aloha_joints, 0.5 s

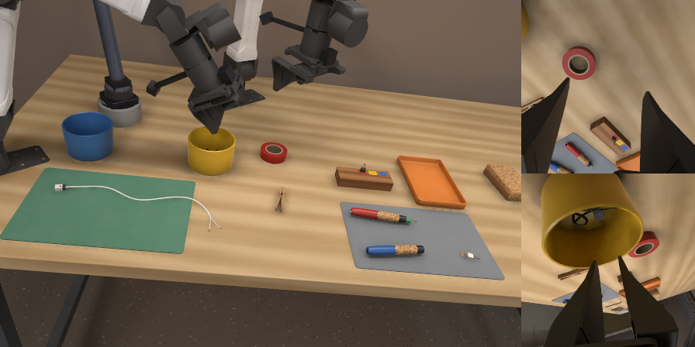R joints 60 14 98 35 93 22, 266 78 913, 31 44 -85, -64 75 16, 22. L joints 7 3 93 87 89 7, 284 265 981, -6 -1 -100, -1 100 -1, 75. Camera 879 -411 1379, -55 59 -59, 65 74 13
[0.117, 0.055, 1.623, 1.521, 1.551, 0.130, 1.00, 1.055, 0.251, 1.712, 0.617, 1.622, 0.381, 0.29]

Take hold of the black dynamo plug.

[0.117, 0.055, 1.623, 1.521, 1.551, 0.129, 1.00, 1.056, 0.307, 1.755, 0.517, 1.620, 0.344, 0.29]
